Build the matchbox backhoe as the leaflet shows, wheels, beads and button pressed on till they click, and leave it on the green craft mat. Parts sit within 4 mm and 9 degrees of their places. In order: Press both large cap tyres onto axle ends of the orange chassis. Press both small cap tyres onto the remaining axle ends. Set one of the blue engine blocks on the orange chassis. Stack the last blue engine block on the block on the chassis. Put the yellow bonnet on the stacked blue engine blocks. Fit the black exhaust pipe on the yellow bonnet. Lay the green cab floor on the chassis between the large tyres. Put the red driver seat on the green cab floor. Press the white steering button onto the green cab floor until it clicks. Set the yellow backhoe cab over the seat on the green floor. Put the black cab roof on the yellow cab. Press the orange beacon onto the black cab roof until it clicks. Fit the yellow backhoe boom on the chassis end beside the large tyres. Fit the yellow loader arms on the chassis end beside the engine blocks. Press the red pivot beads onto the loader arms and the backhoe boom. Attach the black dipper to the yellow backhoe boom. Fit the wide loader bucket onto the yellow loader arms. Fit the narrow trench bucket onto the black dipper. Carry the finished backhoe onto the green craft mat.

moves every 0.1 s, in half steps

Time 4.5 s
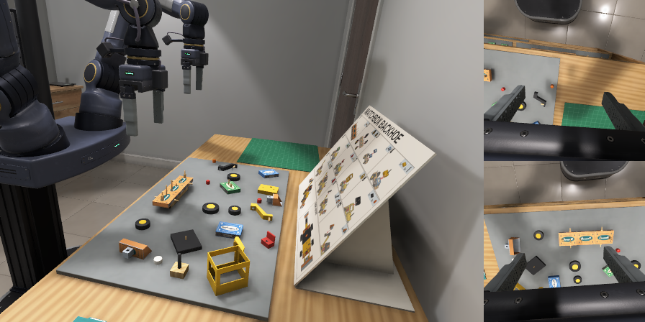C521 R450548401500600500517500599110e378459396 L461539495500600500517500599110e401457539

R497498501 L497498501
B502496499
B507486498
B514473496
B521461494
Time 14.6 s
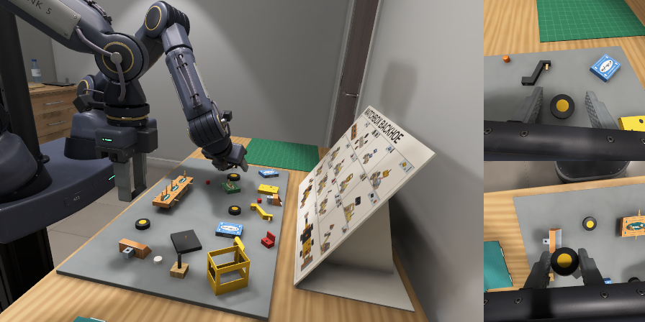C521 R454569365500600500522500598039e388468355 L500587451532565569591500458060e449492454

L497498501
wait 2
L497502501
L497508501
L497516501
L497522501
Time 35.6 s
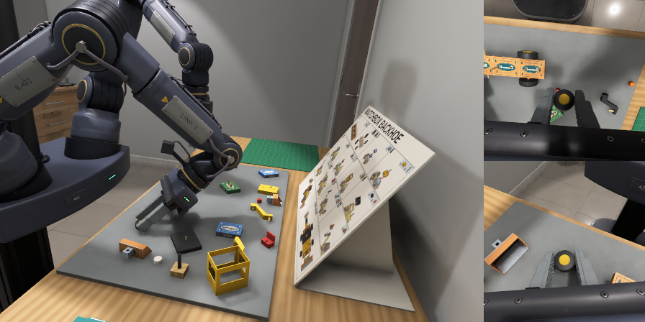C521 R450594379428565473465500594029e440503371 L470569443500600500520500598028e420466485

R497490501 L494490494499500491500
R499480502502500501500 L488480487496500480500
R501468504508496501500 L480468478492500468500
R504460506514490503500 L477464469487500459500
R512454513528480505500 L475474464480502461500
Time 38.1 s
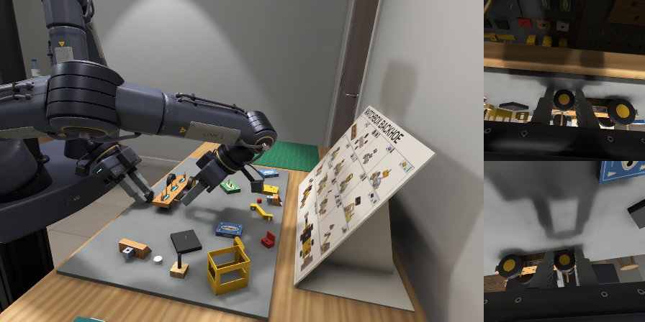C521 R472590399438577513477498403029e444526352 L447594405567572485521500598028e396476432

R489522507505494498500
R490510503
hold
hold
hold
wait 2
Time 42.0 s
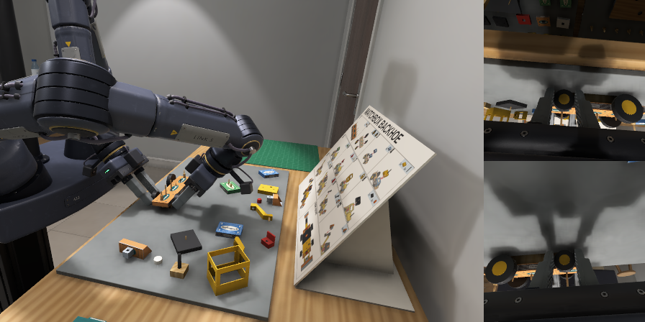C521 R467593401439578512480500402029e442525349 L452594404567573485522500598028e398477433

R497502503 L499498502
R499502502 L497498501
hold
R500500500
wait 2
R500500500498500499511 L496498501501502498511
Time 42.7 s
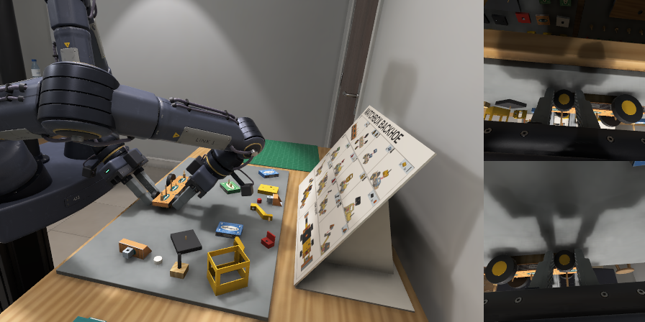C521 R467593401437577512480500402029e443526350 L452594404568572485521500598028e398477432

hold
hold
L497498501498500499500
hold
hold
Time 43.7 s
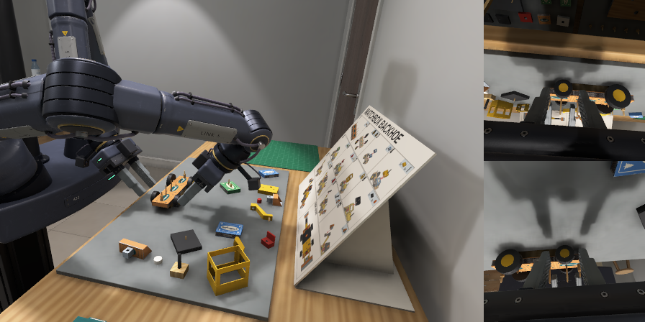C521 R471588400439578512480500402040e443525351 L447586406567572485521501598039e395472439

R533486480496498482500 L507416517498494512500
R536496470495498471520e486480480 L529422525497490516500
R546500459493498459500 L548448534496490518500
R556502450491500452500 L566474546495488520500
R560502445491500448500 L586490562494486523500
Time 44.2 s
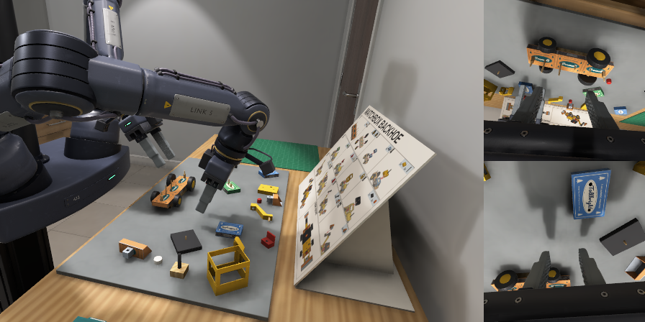C521 R484588389469595506481500402040e439517346 L460572415556582488510508599060e404463466

R556502450491498452500 L597498568495484526500
R549502456493498459500 L604500572495482526500
R537500466494498468500 L605500575495482526500
R522500478497498478500 L605498577497482527500
R510498489498500487500 L606498577499482527500
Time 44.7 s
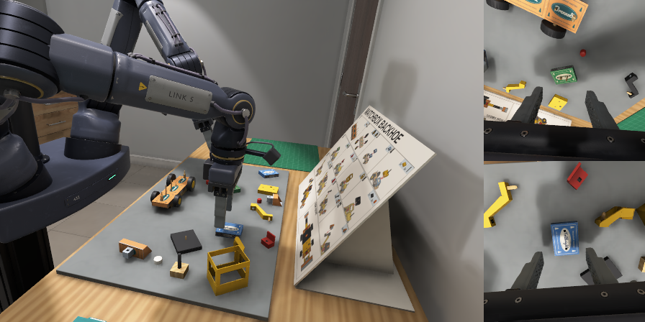C521 R495589380499600501483500401060e431510339 L489571435535593492490512599060e422467482

L605500575500482525500
R500498500 L603500574500480525500
L603500574502480524500
L595502567503482522500
L581504558502484520500
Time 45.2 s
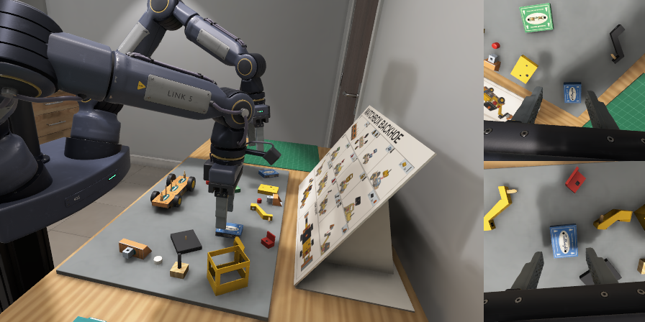C521 R495589379500600500483500401060e431510339 L517572454512599497470506595060e442479485

L565524546500484517500
L548560534504486514500
L532576524504488512500
L518566515503492510500
L508540507501494504500
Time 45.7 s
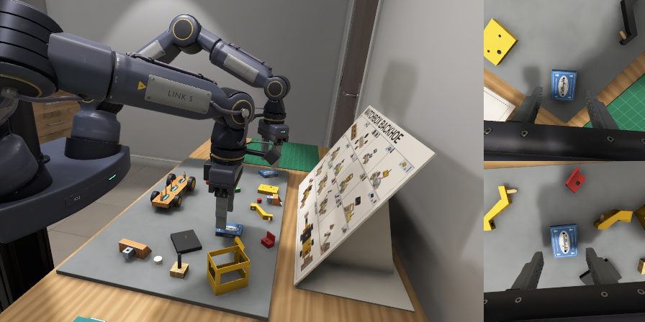C521 R495589379500600500483500401060e431510339 L527588461500600500460500592060e458495482

L501516503
hold
hold
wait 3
R496500499 L499498497
hold
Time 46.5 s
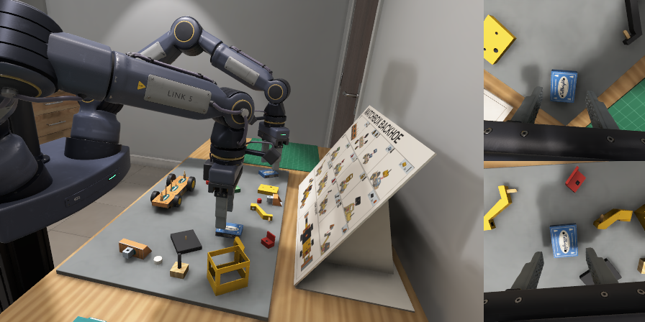C521 R495589379500600500483500401060e431510339 L527589461500600500459500591060e459497482

hold
hold
R498504499 L498502499
R498512499 L498506499
R498524499 L498514499
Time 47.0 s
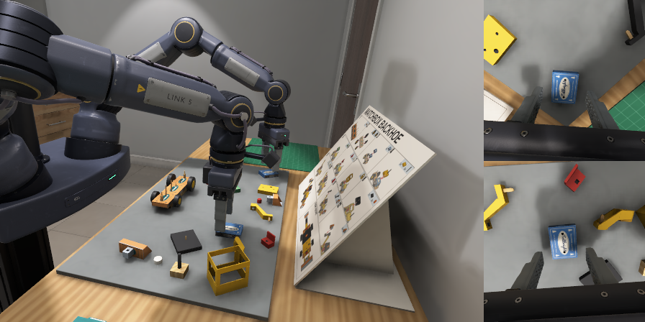C521 R495591379500600500483500401060e431510339 L527590461500600500459500591060e459497482

R497530501498498499500e510522497 L496520501
R497526501 L496524501
R498516499500500500478 L498522499501498498500
R498506499 L498516499
L498510499
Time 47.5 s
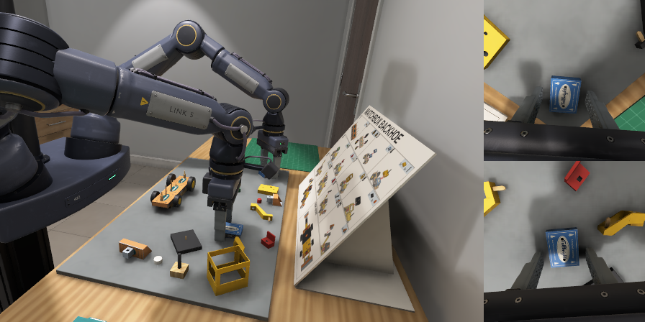C521 R495596379500600500483500401060e432514338 L527596461501600500458500591060e460499481

hold
hold
L498498499500500500477
hold
hold
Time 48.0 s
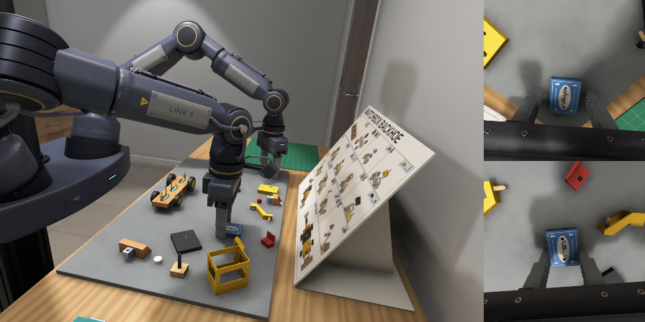C521 R495596379500600500483500401040e432514338 L527596461500600500458500591060e461500481

hold
R498500499500500500497
hold
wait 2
R498490499
R497480501
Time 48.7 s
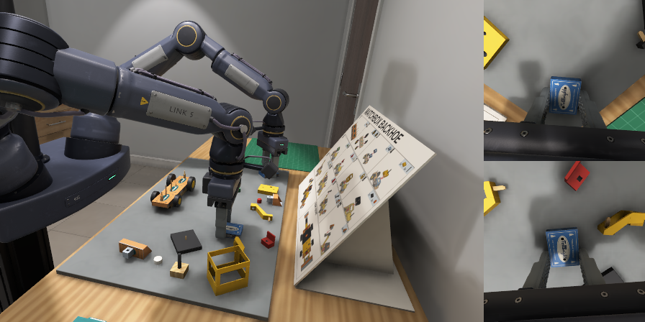C521 R495595379500600500483500401040e432514338 L527596461500600500458500591039e461500481

R494472504500506500500
R488472511500514500500
R475474523501532498500
R460478535500550500500
R448474545500568500500
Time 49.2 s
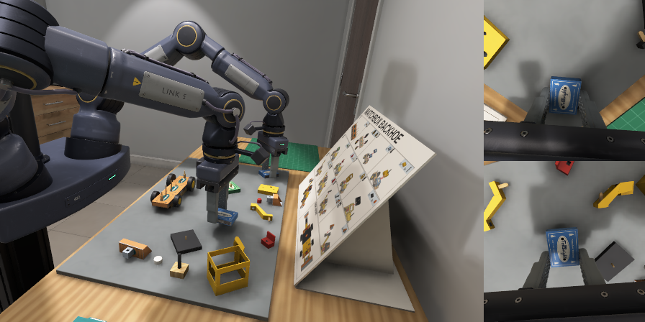C521 R490589384500600500461500408040e429507339 L527596461500600500458500591039e461500481

R439472555500582500500
R433470557500586500500e479452524
R431470559500590500500e478452526
R430470560499590502500
R433470559501590503500
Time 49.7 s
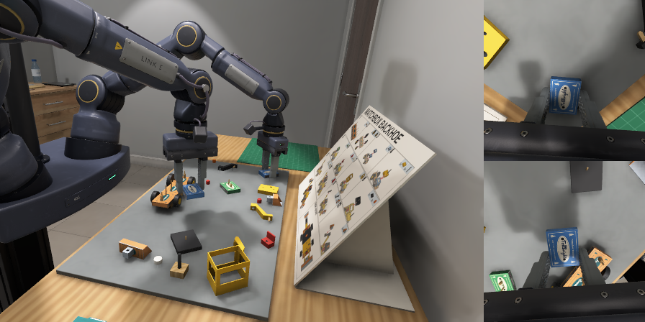C521 R472581399500600500407500464040e423492347 L527596461500600500458500591039e461500481

R442474552502580501500
R449478544500566500500
R464490532500548500500
R476504519499530502500
R488512509501514503500
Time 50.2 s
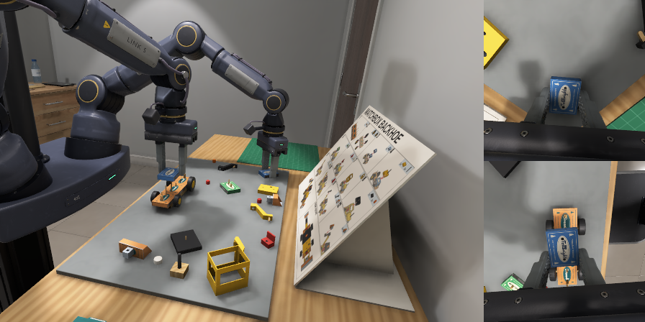C521 R461578410499600500402500518040e418484354 L527596461500600500458500591039e461500481

R495514502
hold
hold
hold
R498500499
R498504499498502499500
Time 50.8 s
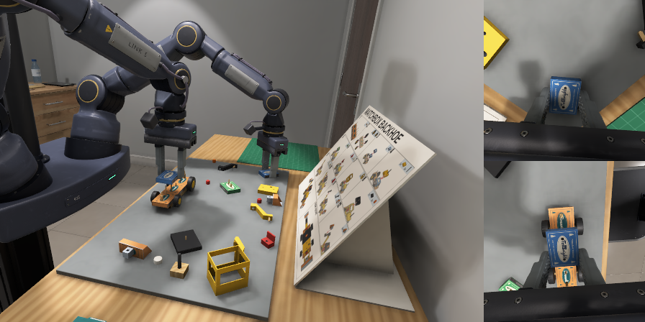C521 R461579410499600500402499520040e419484354 L527596461500600500458500591039e461500481

R499506497
R499504497500502500500
R498504499
R498506499
R498508499
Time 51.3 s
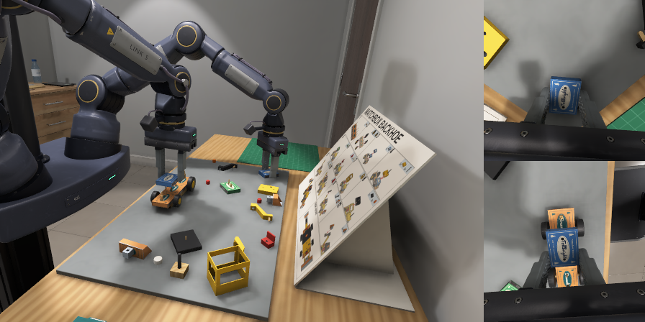C521 R461581410499600500402499521040e420485355 L527596461500600500458500591039e461500481

R498508499
R498506499
R498504499
hold
hold
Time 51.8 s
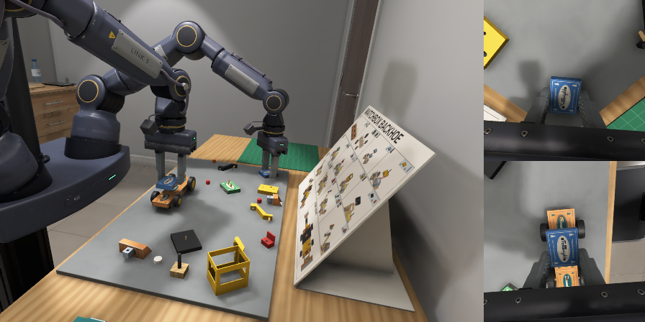C521 R461583409499600500402499521040e421485355 L527596461500600500458500591039e461500481

hold
R498504499
R497510501
R497518501
R497522501
R498520499
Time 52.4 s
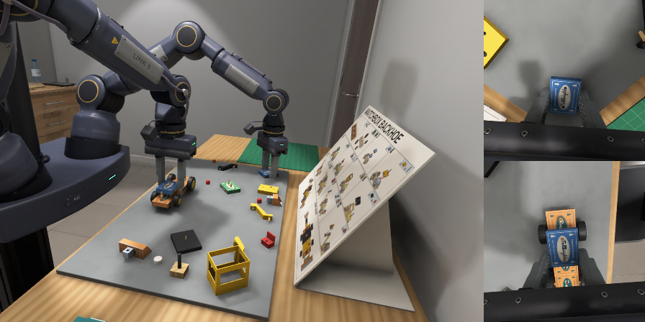C521 R461587410499600500402499521040e422487356 L527596461500600500458500591039e461500481

R498514499501500498511 L497496501
R498508499 L497488501
L496480499
L494476494500506500500
R498498499 L485474488500514500500
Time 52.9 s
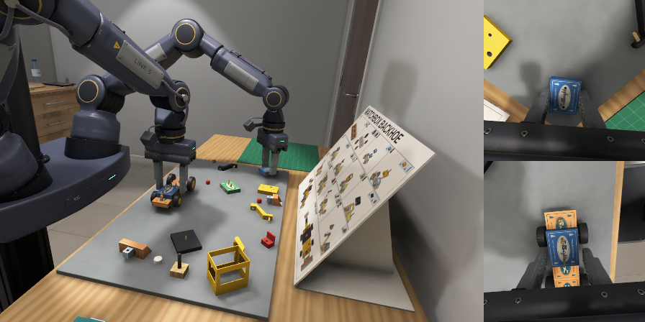C521 R461589410500600500402500521051e423487356 L527593460500600500460500592039e460498481

L467476474500530500500
R498496499 L447482458500548500500
R498486499 L429482443500566500500
R498472499 L414480430500580500500e469464504
R499456491 L409478428500584500500
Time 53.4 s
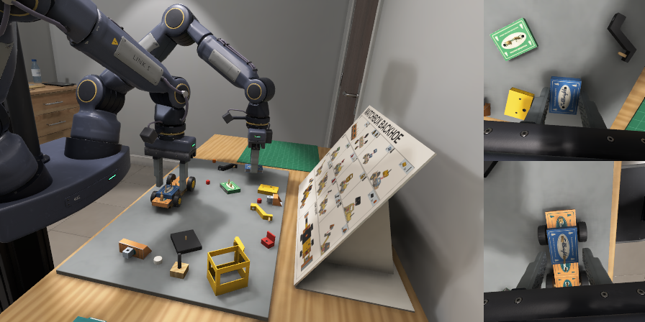C521 R461586409499600500402499521051e422486355 L511587448501600500510500600039e452489482

R503442480 L407478427502586501500
R508430458e460482469 L407478425502586501500
R511428438 L408478423499586502500
R514448424 L406478423499588502500
R514478416 L407478427499586502500
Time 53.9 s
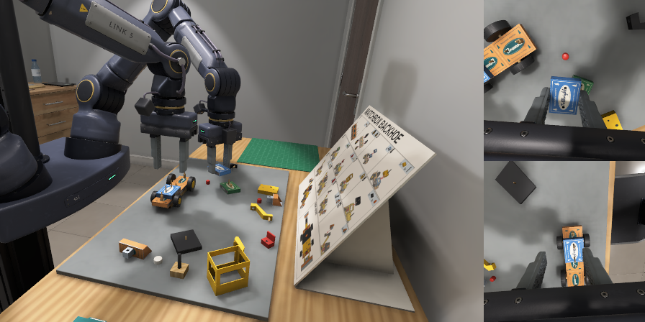C521 R463570397500600500402500521051e410481348 L486582427500600500580500560039e445482480

R521494397 L407478425500586500500
R524498383 L411480429500582500500
R523500373 L417482435499576502500
R523500374 L432486447499564502500
R523498385 L452496462500546500500
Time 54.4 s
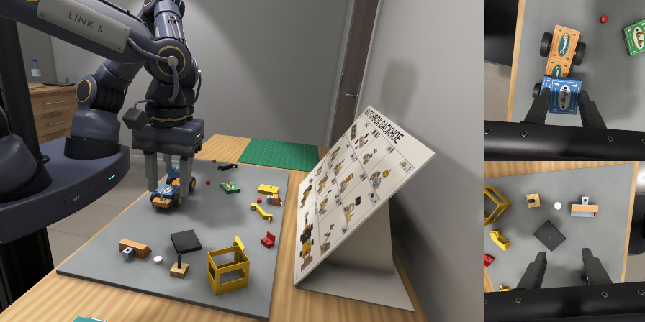C521 R469569368499600501402499521051e402482338 L465577410500600500600500496039e443480474

R520498401 L472506477500526500500
R513500432e499516478 L488512492499510502500
R508500458e501514484 L494514500
R503498484 L499508504
L499502502
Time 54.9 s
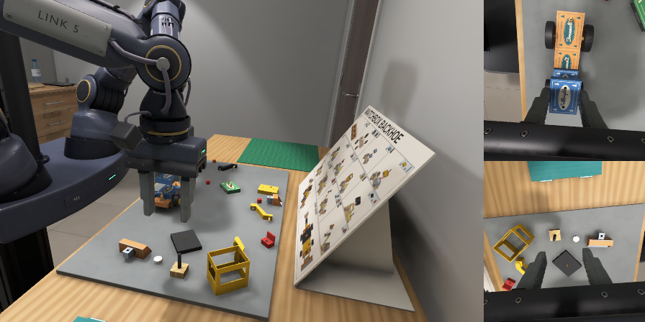C521 R473569348499600501402499521051e400485333 L460579406499600500598501479039e444481472

hold
hold
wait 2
L499500504
R499498504
hold
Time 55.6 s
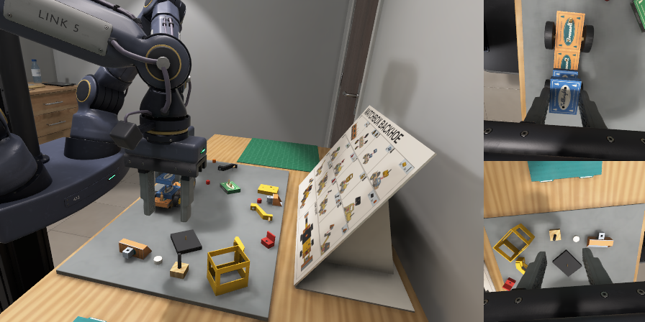C521 R473569348500600500402500521051e400485333 L460580406499600500598501479039e444481472

L499498504
L499498502501502498500
hold
L497500501500500500500
L499502504
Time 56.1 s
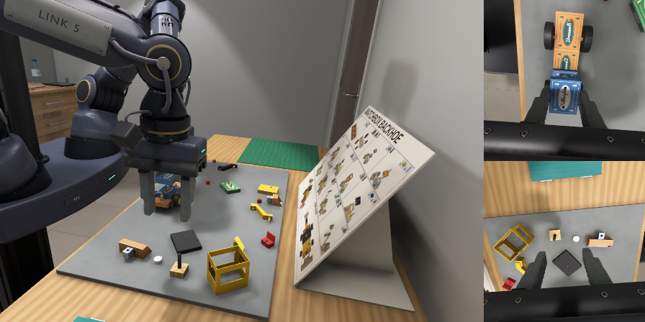C521 R473569348500600500402500521051e400485333 L460580406500600500598500478039e444481471

L499504504
L497506503498500499500
L497508503
L499506502
L499506502
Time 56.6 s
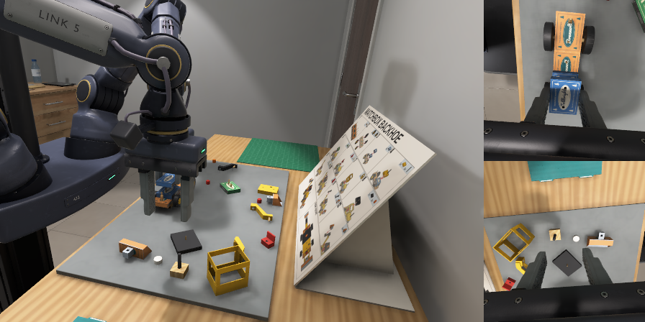C521 R473569348500600500402500521051e400485333 L460582406500600500598500478039e444481471

L497508501
L497508501
L499504502
L499500502
hold
hold
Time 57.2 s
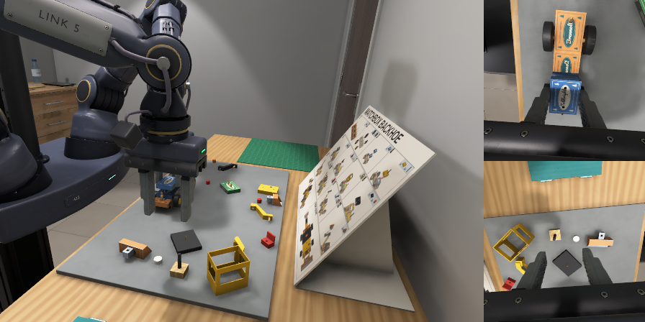C521 R473569348500600500402500521051e400485333 L460583406500600500598500478039e445482471

R508524501500512500475 L497506501
R519550500500524500500 L497512501
R523562500500528500500 L500514500
R522554499499526497500 L499512502500500500511
R513532500499516497500
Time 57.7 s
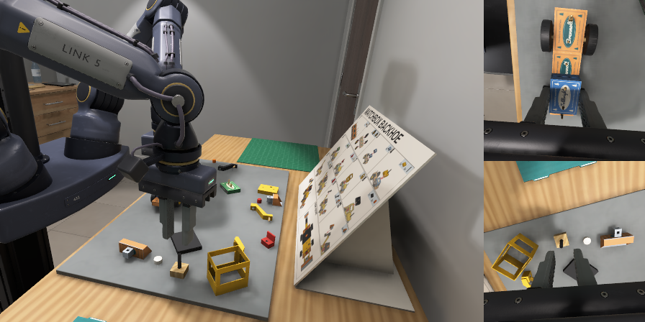C521 R478581347500600500408500539026e408490332 L460586406500600500598500478039e446483470

R503510503500506500500 L497502501
hold
R497498501 L499498502
L499486502
L499472502
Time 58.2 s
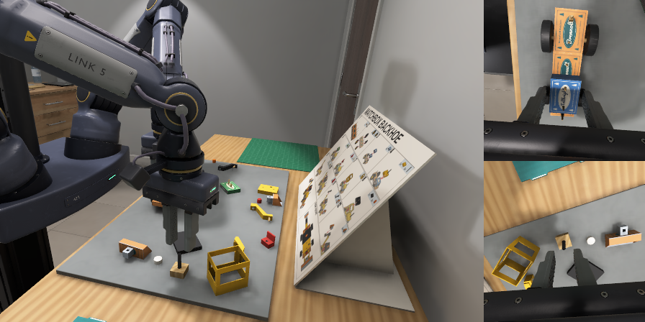C521 R478583348500600500409500542026e409491332 L460586406500600500598500478050e445483470

L505462504500496500500e496492518
L518458508500490500510
L540462518500478500500
L561470526500466500500
L572484531500456500500
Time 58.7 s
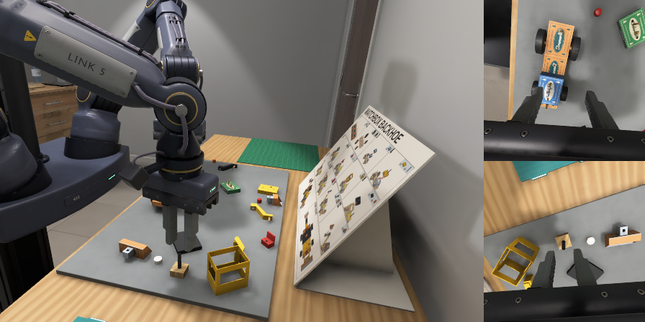C521 R478583348500600500409500542026e409491332 L469576409500600500600500494060e444481475

L574494532500446500500
L591498536500432500500
L608498542500418500500
L617500547500412500500
L611500545501414498500
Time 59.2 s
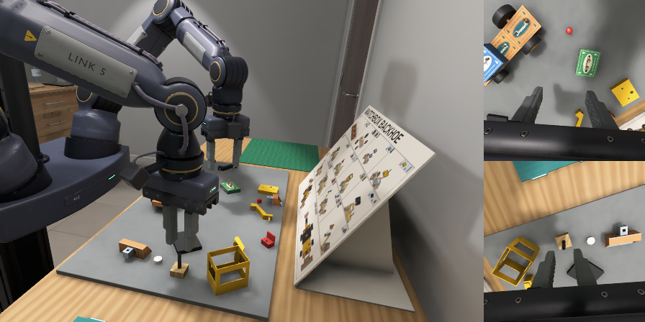C521 R478583348500600500409500542026e409491332 L496575420499600500581501558060e449485475

L600502541501424498500
L589508535500434500500
L576532531500448500500
L567554527501458498500
L552558522501470498500
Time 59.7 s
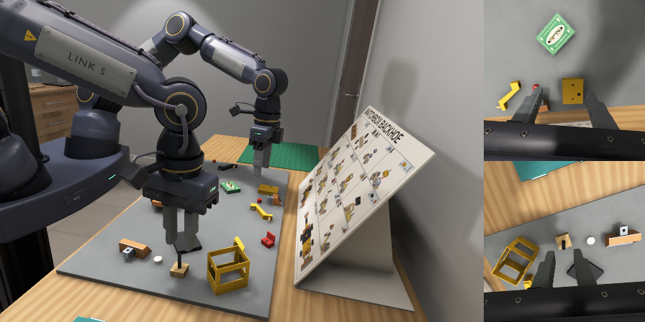C521 R478583348500600500409500542026e409491332 L519582429499600500535500594060e458497471

L533544514501484498500
L516524508501492498500
L503506503
hold
hold
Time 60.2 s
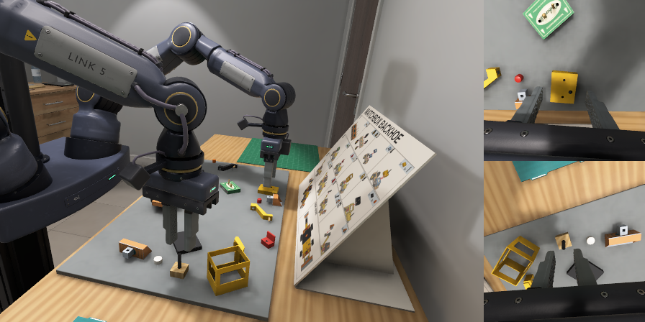C521 R478583348500600500409500542026e409491332 L524589431500600500528500596060e461502469

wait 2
R499504502 L498502499
R499510502 L498506499
R497518501 L497514501
R497524501 L499522502498500499500
R499528502 L499524502
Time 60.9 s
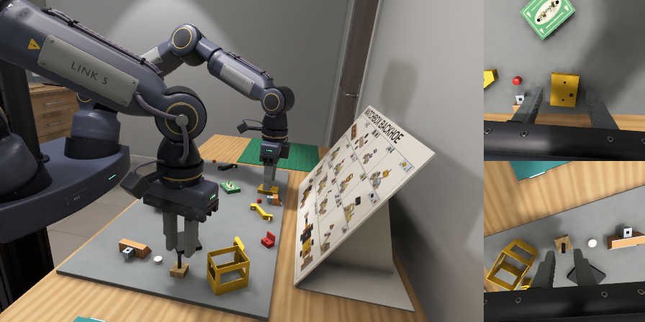C521 R478587348500600500409499542026e410492332 L524592431500600500528500596060e462503469

R499528502 L498522499
R497522501 L498516499
R498514499 L497512501
hold
hold
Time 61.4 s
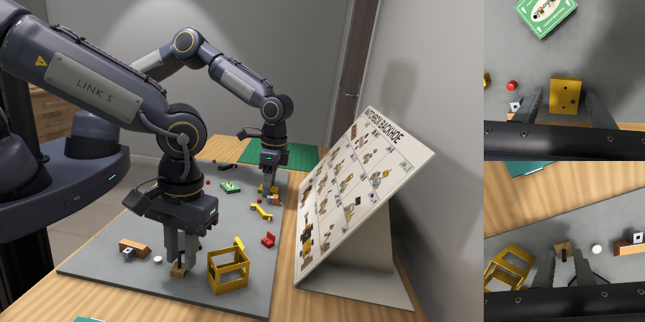C521 R479592348500600500409500542026e412495331 L524596430500600500528500596060e463505469

R499498502501500498481 L497498501500500500477
hold
R497498501
L499498502
hold
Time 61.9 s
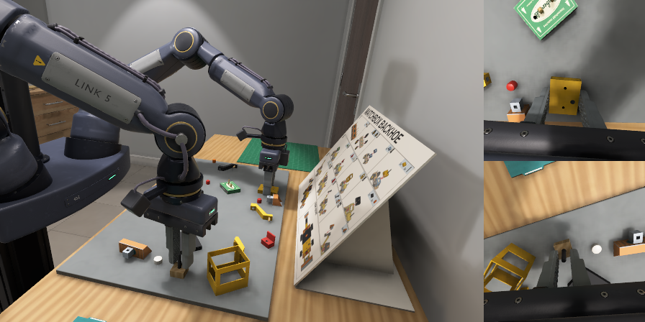C521 R478592348500600501409500542016e412495331 L524596430500600500528500596039e463505469

hold
L497498501500500500497
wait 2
L499488502
L497478501500502500500
L489472496500506500500
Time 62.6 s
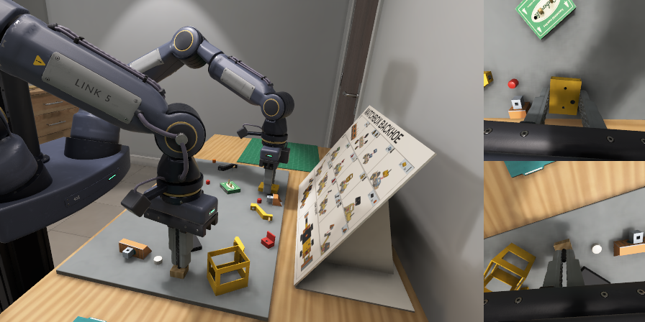C521 R478592348500600501409500542005e412495331 L524595431500600500528500596039e462504469

L477474492500514500500
L453474484500532500500
L426478474500548500500e475460517
L401474463500564500500
L387472459500576500500
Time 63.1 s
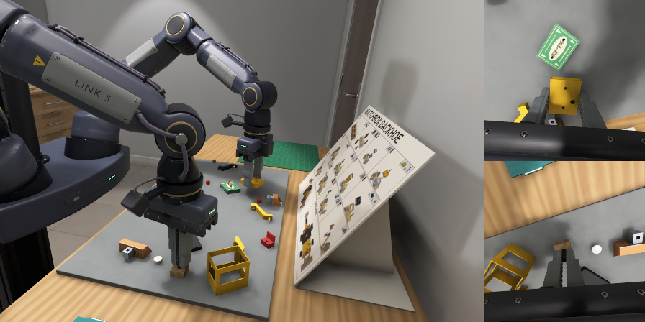C521 R478592348500600501409500542005e412495331 L509588425500600500560500580039e456494472

L378470455500582500500
L379470458500580500500
L379470458499580502500
L377470457501580503500
L391474460502570501500
